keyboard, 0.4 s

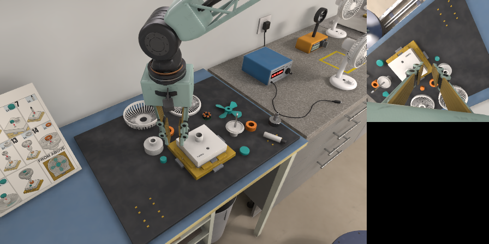R -37 579 540, 3 100 5, -99 2 11, 31. Camera 689, -1 69 72, 100 2 0

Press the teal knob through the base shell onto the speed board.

> a32 f36 s12 k3 q4 j1
